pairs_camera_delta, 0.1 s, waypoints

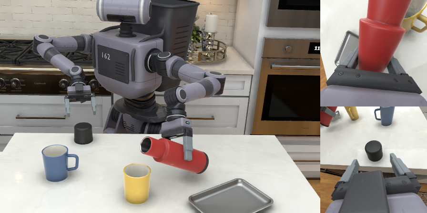R -322 22 1567, 21 79 -58, -97 7 -25, 94. L 57 166 1226, 3 96 -29, -71 22 67, 76. Camera 722, 4 -92 -38

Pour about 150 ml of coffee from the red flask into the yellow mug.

R: position x=-10 y=-41 z=+30 rotation rx=+0.3 ry=+0.1 rz=+0.4 | L: position x=+0 y=-2 z=+0 rotation rx=+0.3 ry=+0.2 rz=+0.2 grip=-9
